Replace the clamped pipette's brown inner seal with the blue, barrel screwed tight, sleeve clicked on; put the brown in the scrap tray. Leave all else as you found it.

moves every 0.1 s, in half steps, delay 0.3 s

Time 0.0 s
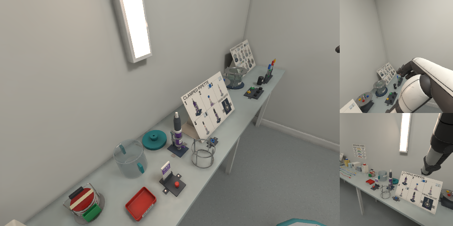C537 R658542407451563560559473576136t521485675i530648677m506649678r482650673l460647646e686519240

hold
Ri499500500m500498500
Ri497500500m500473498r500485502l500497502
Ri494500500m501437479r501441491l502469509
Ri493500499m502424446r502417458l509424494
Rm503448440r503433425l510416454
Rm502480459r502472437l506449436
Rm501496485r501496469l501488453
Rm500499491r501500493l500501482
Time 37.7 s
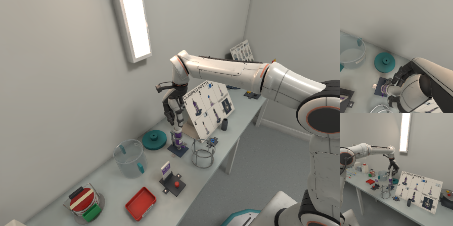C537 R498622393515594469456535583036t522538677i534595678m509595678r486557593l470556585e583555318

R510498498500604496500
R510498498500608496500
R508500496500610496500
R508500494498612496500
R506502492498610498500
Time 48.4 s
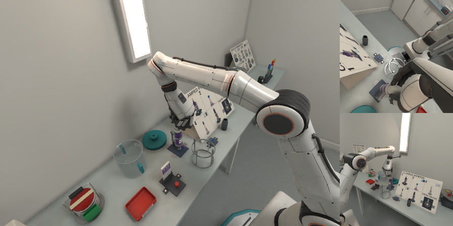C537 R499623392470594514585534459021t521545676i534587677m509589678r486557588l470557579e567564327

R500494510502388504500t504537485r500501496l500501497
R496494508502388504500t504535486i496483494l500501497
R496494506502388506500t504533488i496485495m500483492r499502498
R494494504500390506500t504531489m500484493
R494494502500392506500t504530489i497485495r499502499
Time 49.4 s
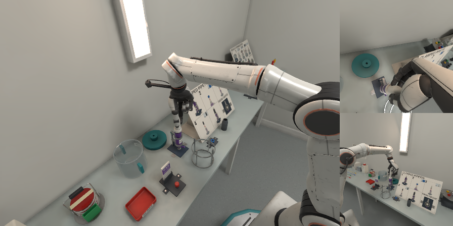C537 R499622393501594466503534594022t521545676i534587677m508588678r485561580l469559572e581555317

R496494494498414504500t504532488i497485495m499484493
R496494492496416502500
R496494492496416500500
R498494492496414500500t503528490i497487496m500487494r500501499
R500494490496414500500t504531489i497486496m500486494
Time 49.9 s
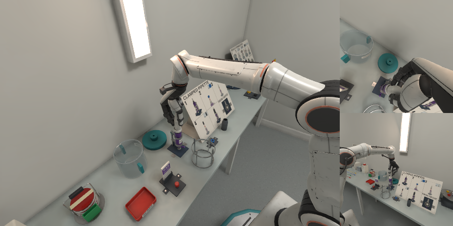C537 R498622393526594479430534563022t521545676i534587678m508588678r485561580l469559572e583555318

R502494490496414498500i497485495m500486493
R502494490496414498500
R504494490496412498500t503530489i498485495
R506494492498414496500
R506494492498416496500
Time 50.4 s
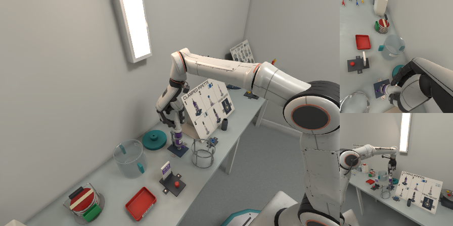C537 R498622393533594505406534492021t521545676i534587678m508587678r486561579l469559572e579558324

R508494492498418496500
R508494494500428494500
R506494496500442494500
R504494496500466494500
R504494498
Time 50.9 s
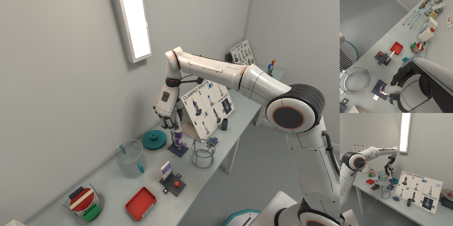C537 R498622392521594526436533431021t521545676i534587678m508587677r486561579l469559572e573562329

hold
hold
R504494498502504498500t501516496i498492498m500494498
R504494498502506498500t500501500i500500501m500500501
R504496498504510498500t500499500i500501500m500501500
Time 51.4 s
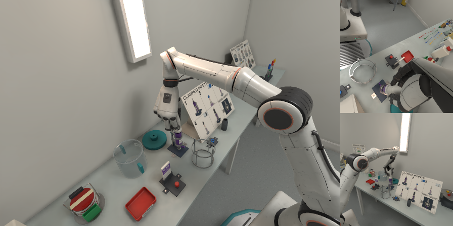C537 R498622392512594531465533412021t522545676i534587678m508586677r486561579l469559572e570565332

R502496500504514498500t500499499i500501499m500502499
R500498500502528498500t501499499i500502499m500503499
R500500502500546498500t501498500i500503500m500503500
R500498504500564500500t501496500i500506500m500505501r500498505l501498505
R500498504502578500500t500496500i499505500m501505501l500498504
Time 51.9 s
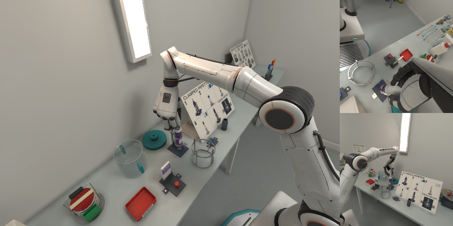C537 R498622392514594531460534415025t521542677i535589678m508587677r486561579l469559572e571564331

R500498504500586502500t500498500i499503500r500497509l501498508
R502498506500586506500r500499506l500499505
R506498508500588510500r500500505
R506498506501588514500r500500503l500500502
R508498504503584516500r500500503l501500502
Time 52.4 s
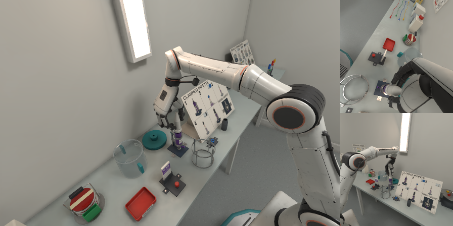C537 R498622392531594516418535454036t521537676i534595678m508594677r486559586l469557577e574561329

R508498502505580514500l501500502
R508498502508574512500r500499502l501500502
R506498500508572510500
R506498498510568510500r500499501l501499502
R506498498510566508500
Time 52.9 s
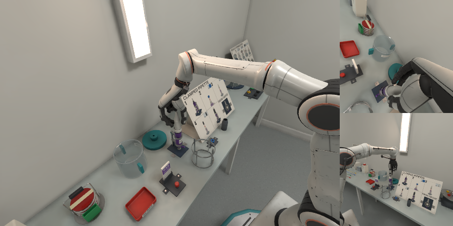C537 R498622393524597492408525529036t521537676i534595678m509595677r486558592l469556582e586554318

R506498498510566506500
R506500498510566504500
R504500496512566502500
R504500496512568500500
R504500496512574498500
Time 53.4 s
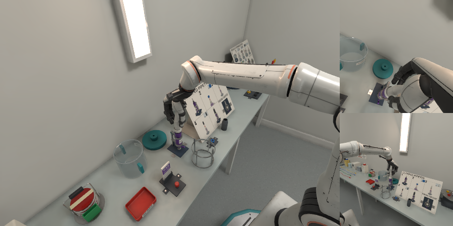C537 R498622392508599487443515581036t522537676i534595678m509595677r486557594l470555585e593551308

R502500498514582497500
R500500498512580496500
R500500498508566496500
R502502500504544496500
R502502500500520496500
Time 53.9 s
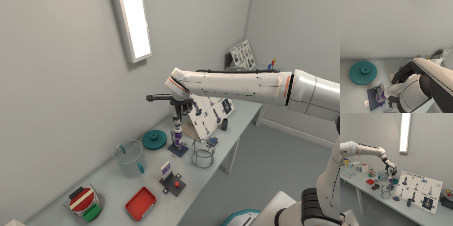C537 R498622392499600496507504600036t521537676i534595678m509595677r486557594l470555585e589551306

hold
hold
hold
hold
Rt500505500i500495500m500495500
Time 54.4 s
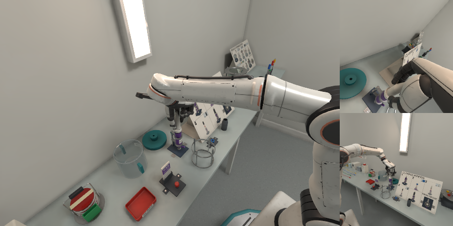C537 R498622392499600500541500591036t521537676i534595678m509595677r486557594l470555585e580554310

Rt500510500i500490500m500490500
Rt500505499i500498499m500498499l500500499
Rt502521494i498491497m500491496r500501497l500501497
Rt504536486i497484494m499484492r500500496l501500496
Rt504538484i497482494m499481492r500500496l501501496
R504496500500488500500t503532487i498484495m499484494r500500496l501501496
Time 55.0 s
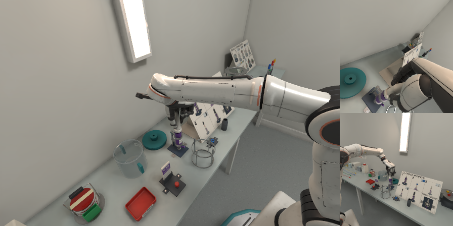C537 R498622392500600499541500591023t522544676i534588678m509589678r486557594l470555585e580554310

R504494500500468500500t504537485i498482494m500482493r500500496l501501496
R504494502500442500500t504541481i497479492m500480491r500501496l500501497
R504494502500420502500t505546477i496477491m499478489r500501496l500501497
R504494500500416504500t505546478i496479492r500501496l500501497
R504494500502422504500t505545479m499479490r499501496l500501497
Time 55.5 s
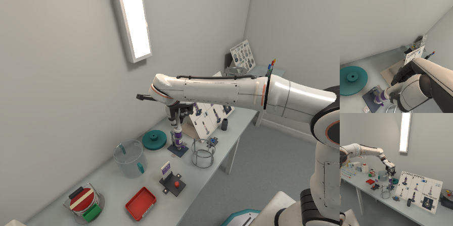C537 R498622392501600499530500595018t522548675i534587677m508587677r486557587l470557578e583553309

R504494502502430504500t505543480i497480492m500480490l500501497
R504494502500436504500t504541481m500481491r499502498l500501498
R504492502500442502500t504539483i497481493m500482492l500501499
R502492502500444502500t503538483i497482493m500483492r500502499
R502492502500446504500t503537484i497483494r500502499
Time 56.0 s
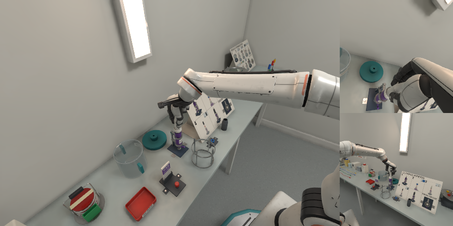C537 R498622392501600500459501591017t522548675i533586677m508587677r486558581l469559573e598549302

R502492502500446504500
R502492502500446502500t503536485m500484493
R500490502498444502500
R500490502498442502500t503535486
R500490502498440504500i496484494
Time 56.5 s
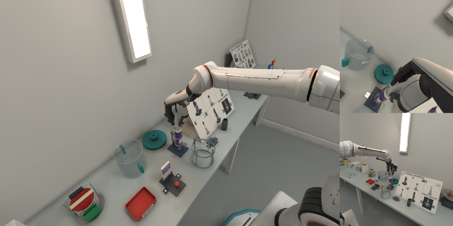C537 R499622392501600500419501559017t522548675i534586677m508587677r486561580l469560572e599549303

R500490502498436502500t502534486m499485493
R500490502498436502500i497484494
R500488502498444502500t502535485i498483494m500485493
R500488502498460502500t503537484i497482493m500484492
Rt503538483i497481493m500482492
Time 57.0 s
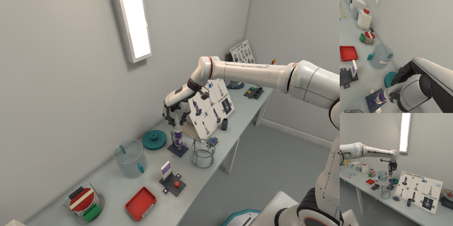C537 R499622392501600501400501506018t522547675i533587677m508587677r486561580l469560572e594551313

Rt504539483
R502500498498500500500
Rt503535485i496483493m499483492
R502498498t502528489i497486495m499486494r500501498l500500499
R502490498500504500500t501525491i497488496m500488495r500501499
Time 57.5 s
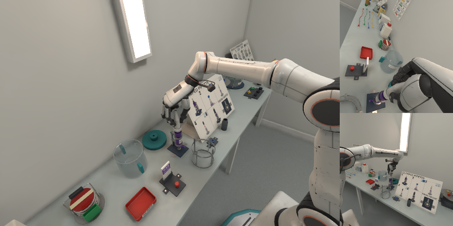C537 R499621393500600501403500477017t522548675i534586677m509587677r486561580l469560572e589554321

R502480498500508500500t502526490i498487495
R502468498500512500500m500487494l501500501
R502460498500516500500
R502450498500516500500t502529489i497485495m499485493
R504444498502518500500t504537484i496481493m499481491
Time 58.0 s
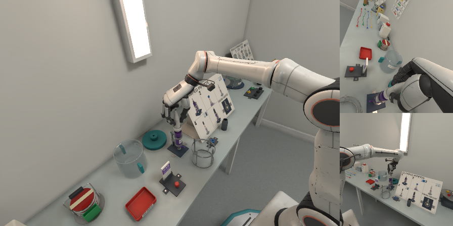C537 R499619393500600500402500480018t521548675i533587677m509588677r486562579l468560571e589554320

R500444496502520500500t505542481i496478492m499479490
R494444492500520500500t505545479i496476491m499477489
R481462485500520500500
R467484477500518500500t505544479m499478489
R463500475502518500500t506542481i496478491m500479490
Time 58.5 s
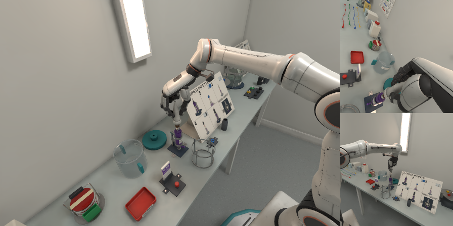C537 R499608393501600500400501495017t521548675i533587677m508588677r486562579l469560572e592552316

R471508481502522502500t506540482i496480491
R479512485502528502500t505538483i497480492m500480491
R482512487500534500500t505537484i497481493m499481491
R484512487500536500500i497482493
R484514487502536500500
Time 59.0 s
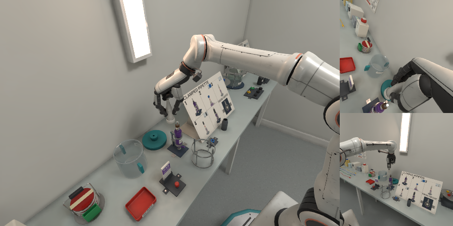C537 R491602387501600500401501516017t520548675i533586677m509588677r486562579l469560572e592551311

R484512487502534502500t506536485
R484512487502532502500
R486520489502526500500
R484532487502520500500t505535485i496483493m499482492
R483554485502514500500
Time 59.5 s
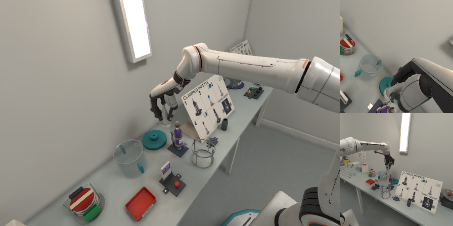C537 R485606384501600499412501547017t520548675i534586677m509588677r486562579l469560572e595550306

R477574483500512500500
R473588481500512500500t505538484i497481493m499481491
R471594481500514500500
R471598479502514500500
R471598481502512502500
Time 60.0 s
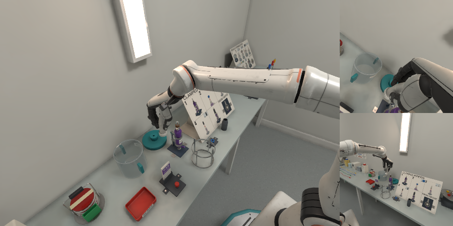C537 R481616381501600500421500562017t521549675i533586676m509588677r486562579l469560572e593550305

R481598485500508502500
R492592492500504502500t505536485
R500576498
R502560500
R504536500t505535486i497482493
